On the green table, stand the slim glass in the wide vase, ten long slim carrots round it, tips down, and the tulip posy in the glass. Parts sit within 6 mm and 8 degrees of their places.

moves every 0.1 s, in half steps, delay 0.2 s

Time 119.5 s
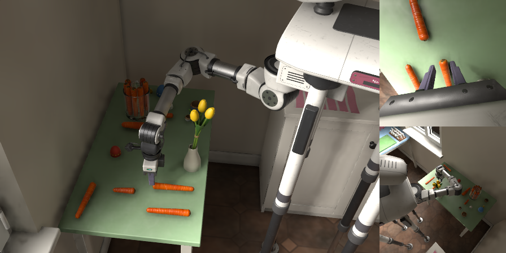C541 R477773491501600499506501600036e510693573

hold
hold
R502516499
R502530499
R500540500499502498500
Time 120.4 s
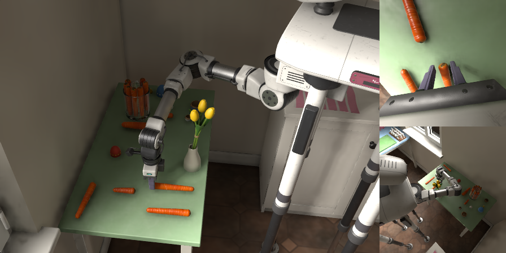C541 R478781491502600498507501600036e510697572

R500506500
hold
R500500500500500500497
hold
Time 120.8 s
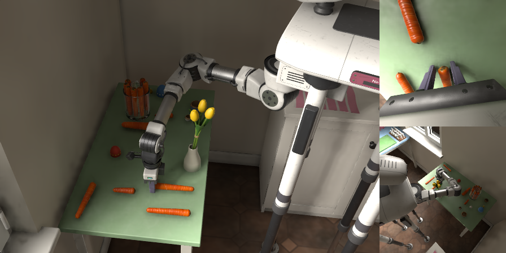C541 R478784491501600499507501600036e510699571

hold
R500500500500500500497
hold
R500500500500500500497
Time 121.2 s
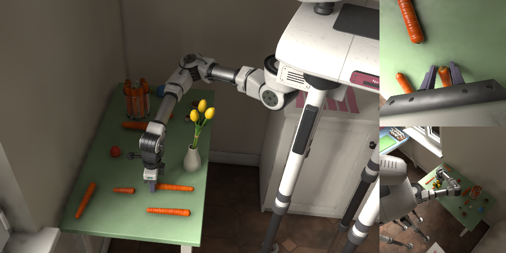C541 R478784491501600499507501600033e510699571

hold
R501500502500500500497
hold
hold
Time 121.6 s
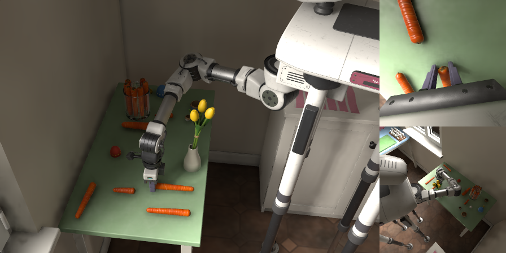C541 R478784491501600499507501600027e510699571

R500496500
R500478500
R504456499500500497500
R514436498500500494500e503472510
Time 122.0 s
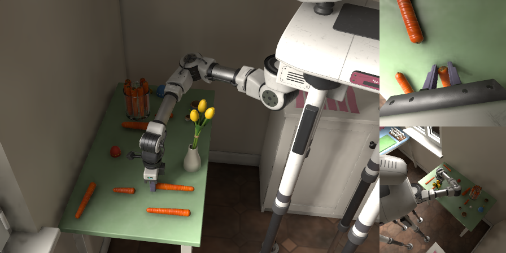C541 R478784491501600499507501600025e510699571

R523422499501500492500e506468513
R534418497500500487500
R546422495500500484500
R557432496499500483500
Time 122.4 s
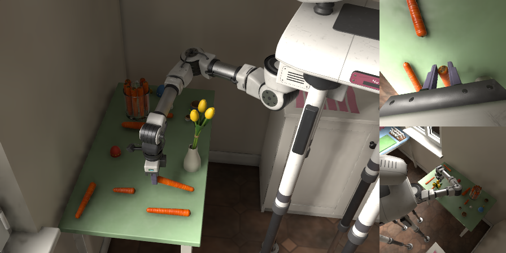C541 R480771491505600499507501600025e511693573

R561442495499500480500
R554458496499500480500
R543474498498500486500
R526488499498500491500
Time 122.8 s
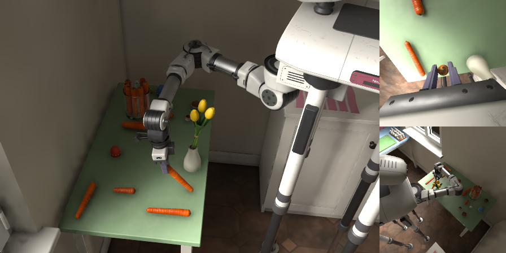C541 R492756491517599499506500600025e512686576

hold
hold
hold
hold
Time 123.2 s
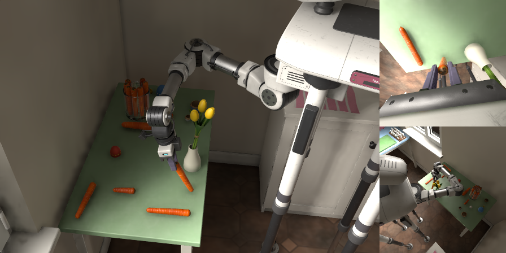C541 R498753491523597498506501600025e513686577

hold
hold
R502502499
hold
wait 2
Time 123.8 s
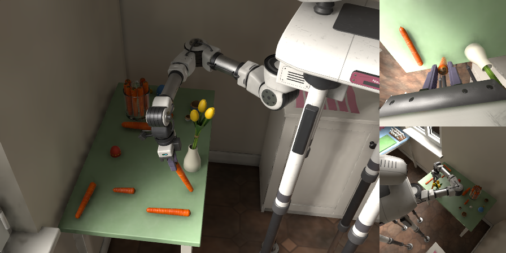C541 R498753490524597498506501600025e513686576

R499498498500500500495
R499492498
R500478500
R501462502
R500436500
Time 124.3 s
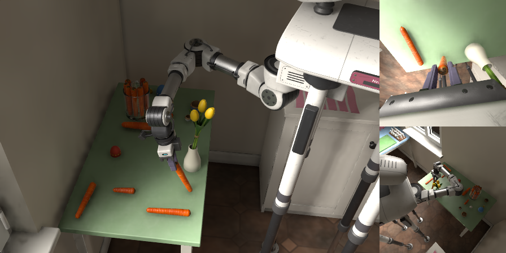C541 R498752490524597498506501600025e513686576

R497412500503504500504
R498394501505512503500e505442496
R498384504508520506500e509432495
R493382514512528508500e516422497
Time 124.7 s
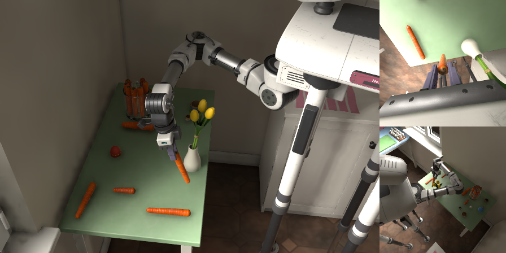C541 R497736491523597499509499600024e514678576

R486386527513534510500
R478400551512538511500
R469414571513540512500
R462438591514542514500
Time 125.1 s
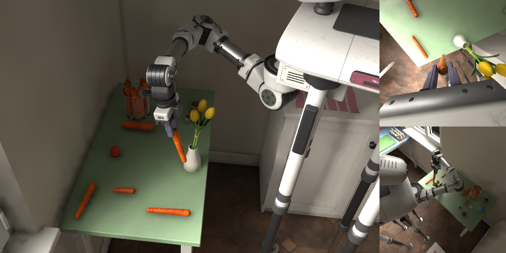C541 R495712495516599503530492595024e517662576

R458460602513542515500
R454480610511542517500e562486542
R453492614510542518500e557496539
R453500614509542516500
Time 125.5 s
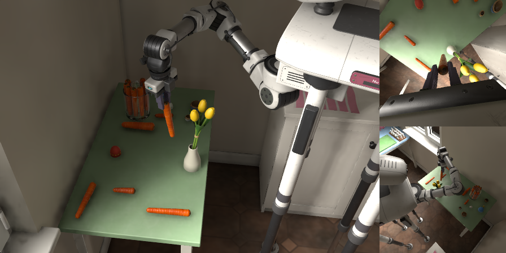C541 R487700515507599509560489580024e530651583

R453500614509540516500
R454500613507536518500
R453500611506530516500
R456500603505524512500
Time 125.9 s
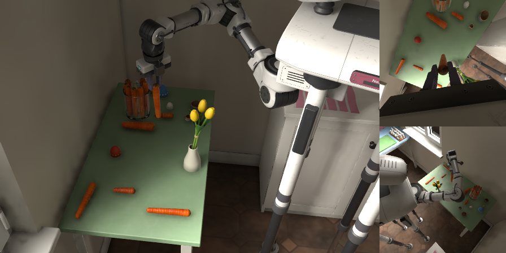C541 R476700539498599514582494557024e542650591

R463500589504516507500
R473502567501508504500
R482500547
R490500525
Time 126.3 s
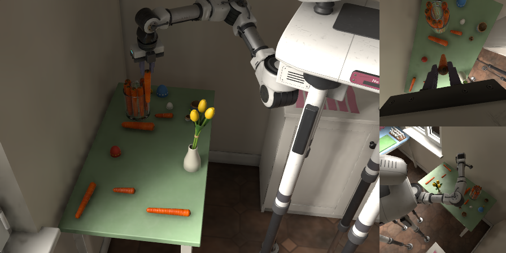C541 R467700560493598517590499543024e548651594

hold
hold
hold
hold
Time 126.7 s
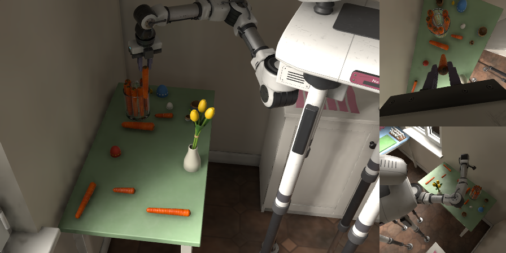C541 R466700565493598517590499543024e549652595

hold
R495500515
R489498536
R483498557499500498500
R477498572496500498500
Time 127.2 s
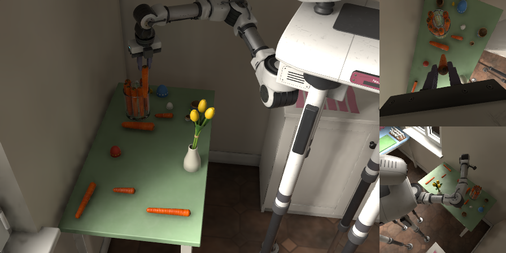C541 R465700567493598517590499543024e549653595

R473498583496500498500
R472498590497500497500
R470498591497500497500
R470498591496500498500
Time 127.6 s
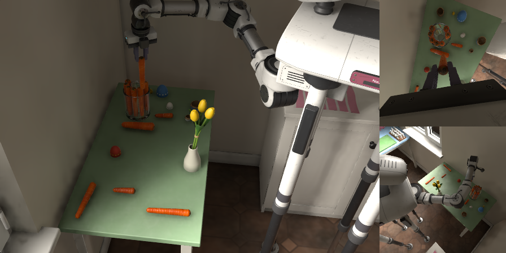C541 R459699583494599514590499543024e549655596

R471500593496500498500
R472504587
R475512576499500498500
R481518561
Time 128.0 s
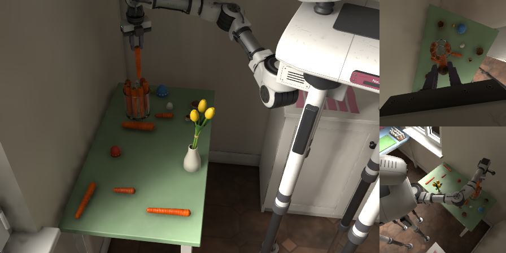C541 R453700603497599510590499543024e544658595

R487528537
R495538515
R498550504500500500500
R498562501
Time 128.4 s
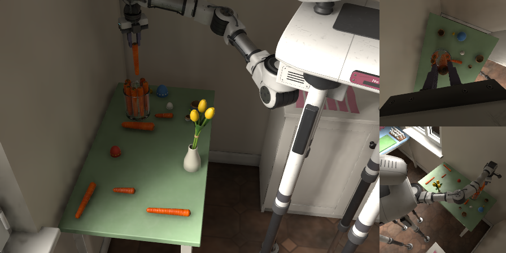C541 R449705613497600510590498543024e538661593

R500578500
R500588500
R500590500e506554513
R500586500e503550510
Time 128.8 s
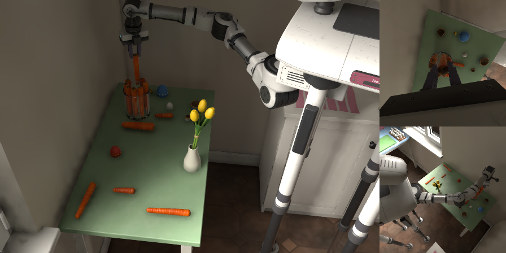C541 R449720613497600509590498543024e539668595

R500572500
R502554499
R502536499
R500524500
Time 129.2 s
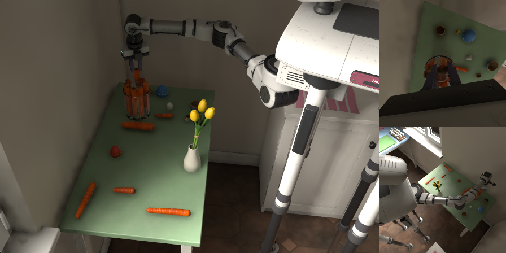C541 R449737613497600509590498543024e540677597

R498516501
R499512498
R500512500
R500514500
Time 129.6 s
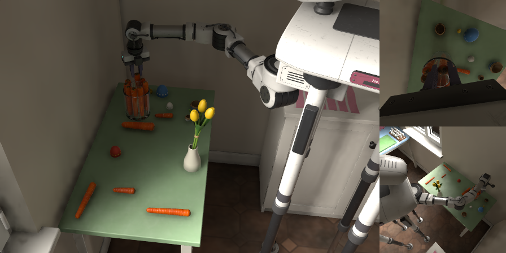C541 R449742613497600509590499543024e540680598

R500514500
R500514500500500500510
R500508500500500500507
hold
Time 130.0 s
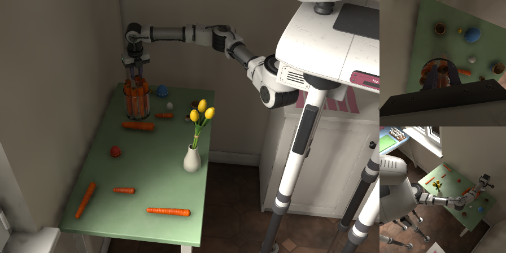C541 R449745613497600509590499543024e540682598

hold
hold
hold
hold
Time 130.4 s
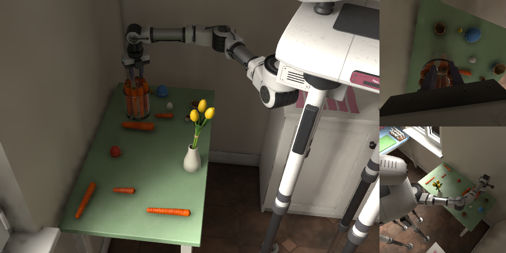C541 R449745613497600509590499543031e540682598

hold
R500478500
R500452500
R500422500
R502400499
R503386492
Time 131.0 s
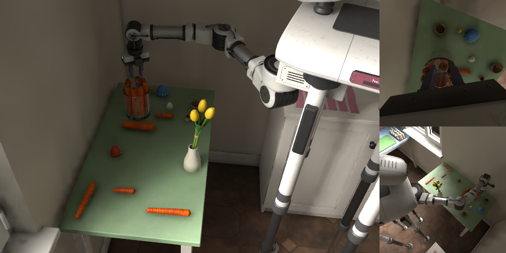C541 R449740613497600509590499543031e540680598

R507382481500500500505
R516390457
R526402435
R536426416
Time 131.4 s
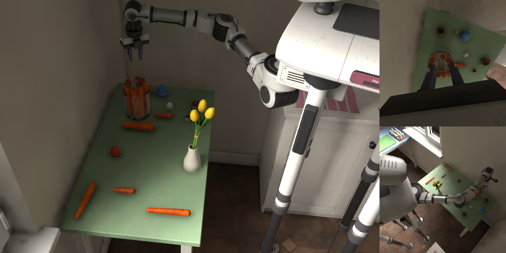C541 R450717612497599510590499543031e540668596

R542450401
R546474390
R547490386
R549500385
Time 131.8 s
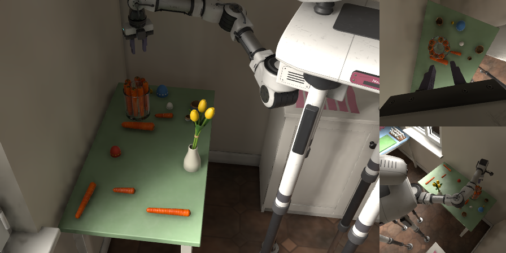C541 R457700595497599510590498543036e547658596

R549502382e511492501
R549502382499498498500
R548502383497494500500
R546502382497490503500
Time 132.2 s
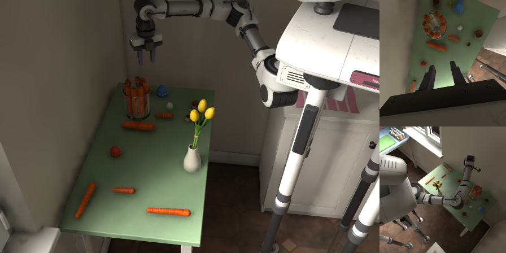C541 R468699570497599511590498543036e552654597

R546502382498486504500
R546502382498482504500
R545502383498478504500
R546502382500476506500e462492480
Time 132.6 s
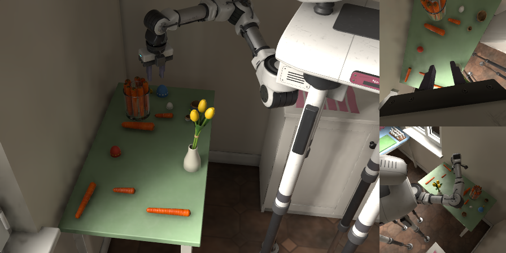C541 R478699545494599510587500549036e551651595

R546502382500476506500e439516478
R545500383500474506500e432516469
R543500384501474507500e435494455
R545500383502472509500e429490445
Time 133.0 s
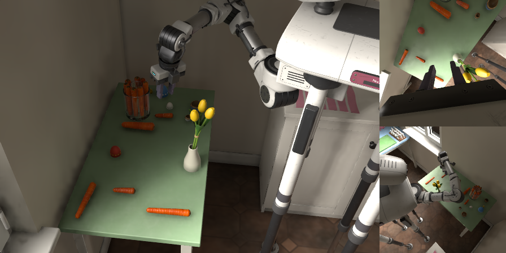C541 R489699521488599509577503563036e543650591

R546502382502472509500e416502435
R545504383502472509500e420494421
R545510386504472507500e419494408
R543528390504472507500e417508400
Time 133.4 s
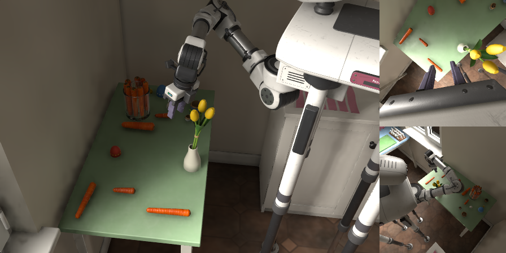C541 R499699496480598508563506578036e527649579

R538548397504472507500e429508398
R531576416505472509500e438522406
R525596437505472509500e440554417
R516612460506474508500e449562441
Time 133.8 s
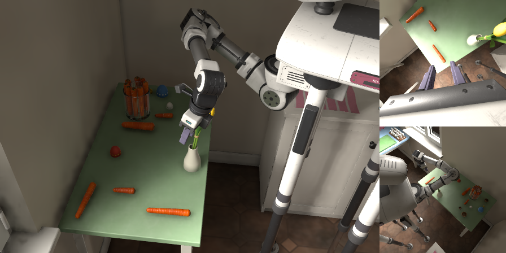C541 R508705473473596507545506589036e510649557

R507620481506476508500e467554458
R502622493506478508500
R499622498505478506500
R498624501505480506500
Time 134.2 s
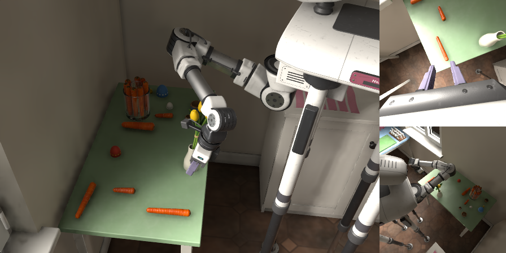C541 R512728463466594505526504596036e499660543

R500622503505484506500
R500612500504488505500
R500600500503492503500
R500578500501494502500
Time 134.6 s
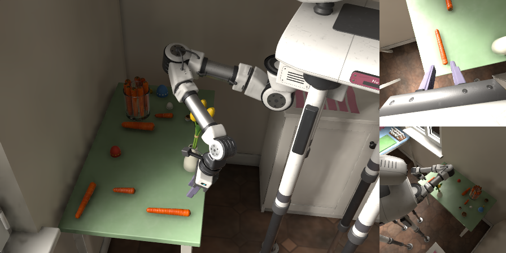C541 R512754463461592504512501599036e495672536

R501554502
R498528501498500501500
hold
R500500500
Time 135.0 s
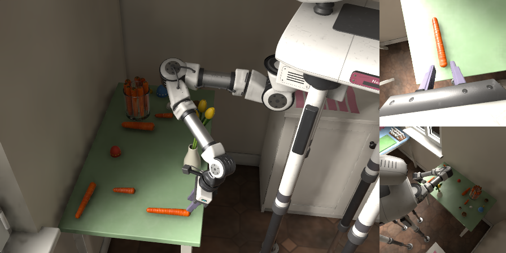C541 R512772462460592503507499600036e493682532

hold
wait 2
R500498500
hold
hold
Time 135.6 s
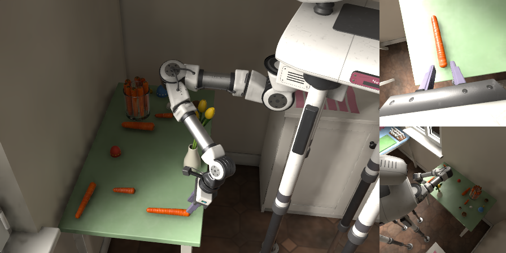C541 R512773462460591503508500600036e493683532

hold
R493512501
R487528500
R486538499e498516494
R489540499
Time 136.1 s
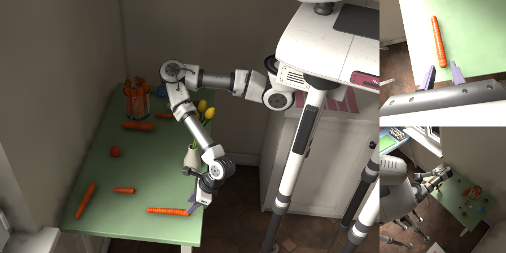C541 R512773462460591503508500600036e493683532

R493534498
R496528501
R498516501
hold
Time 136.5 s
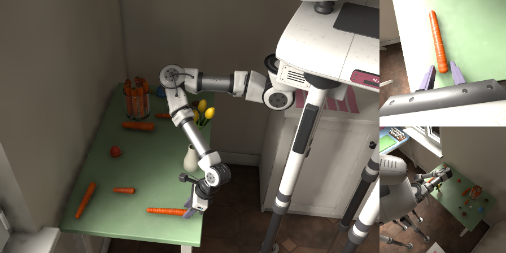C541 R509781462460591503508500600036e493688531

hold
R500498500500500500497
hold
hold
R500500500500500500497
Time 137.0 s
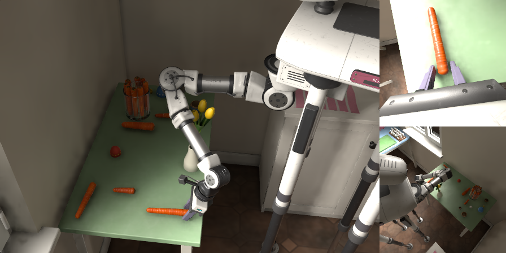C541 R509783462460591503508500600036e493689531

hold
R500500500500500500497
hold
R500500500500500500497
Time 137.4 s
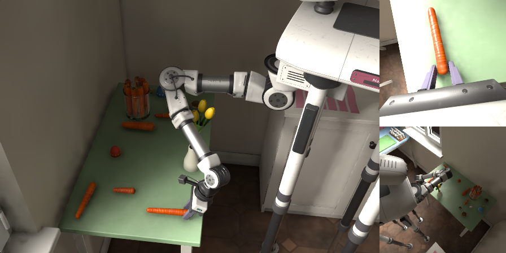C541 R509783462460591503508500600030e493689531

hold
hold
R500496500
R497480500500500503500
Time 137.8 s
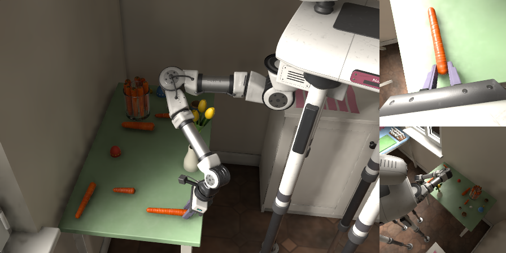C541 R509783462460591503508500600025e493689531

R494458500500500506500
R486436502501500507500
R479422503501500507500e505440515
R466418503501500507500e508432522
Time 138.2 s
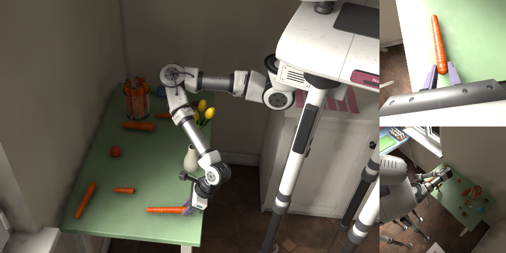C541 R508777462457590503508501600025e493686531

R456422504501500510500e511434525
R446430504501500510500
R440440504502500509500
R446456504501500507500
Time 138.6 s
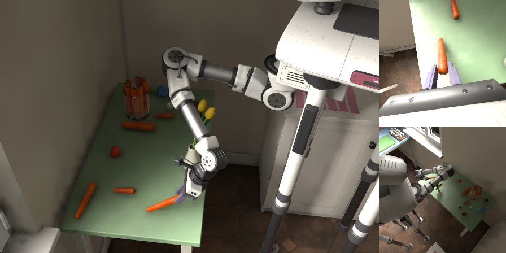C541 R500760463451587503507501600025e495673536

R459474504500500506500
R477488501
R492496499500500503500
hold
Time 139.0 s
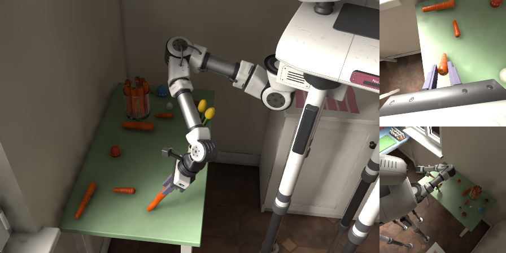C541 R490752464448585503507501600025e497666541

hold
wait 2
R500496500500500500495
R500492500
R500476500
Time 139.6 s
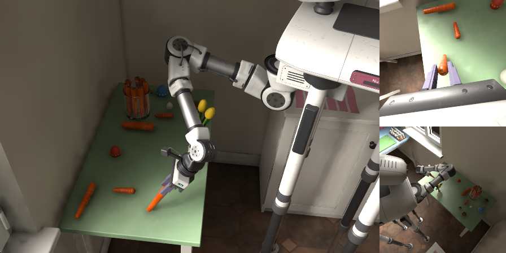C541 R489752464447585503507501600025e497665541

R500458503
R496432514500502500500
R492414528499506498504e525482557
R487408550492516494500e537492587
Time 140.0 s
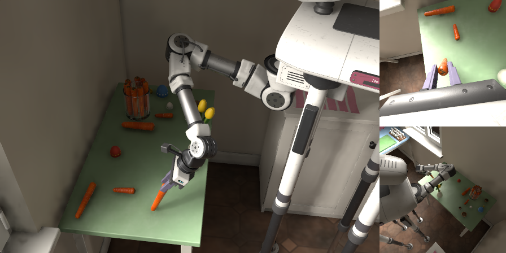C541 R489747464447585503507501600024e498662542

R480416575485530489500
R474428593481542487500
R473444604480548486500
R473458610481554484500
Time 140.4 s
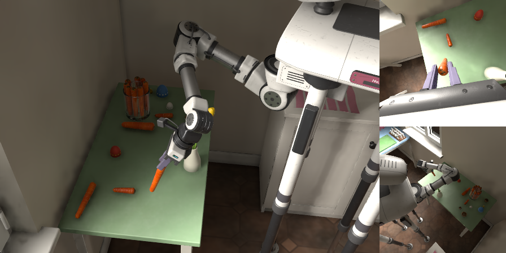C541 R486728474451587505519506598024e507658559

R471466614483560483500
R471468614483562483500
R473468613484564485500
R473470613487566485500
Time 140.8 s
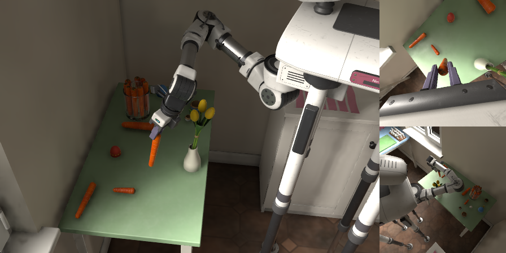C541 R480718497465593509557514581024e522659579

R473470613491566484500
R471468614495564485500
R471466614498562488500
R471466614499556490500e525490510
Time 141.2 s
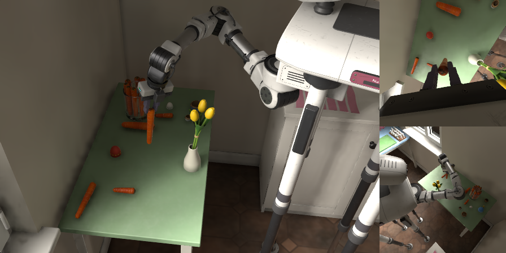C541 R474712522482598512590511543024e534659589

R471468614501550492500e520486504
R472472606502540493500e517474499
R474472593503528495500
R482478571503514497500
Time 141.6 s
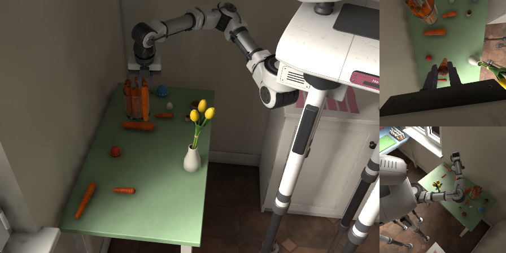C541 R467705546497599516600503502024e540656592

R486486549
R492492525
hold
hold
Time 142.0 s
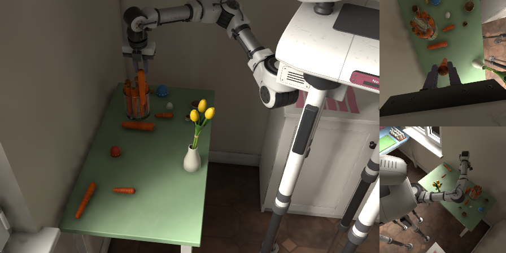C541 R463700562502599517599500488024e541653592

hold
R497500518
R497498539501498502500
R496498564503498500500
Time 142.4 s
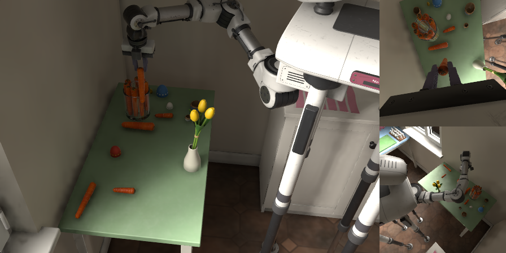C541 R462700563502598517599501488024e542652592

R495498580504498499500
R493498593506498500500
R494500597506498500500
R495504593506498500500
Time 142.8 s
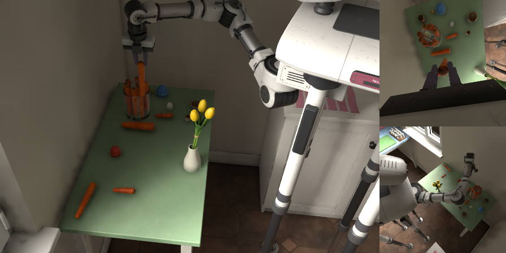C541 R461699576501598519599501490024e544653593

R495510580506498500500
R495522556
R496532535
R499544517
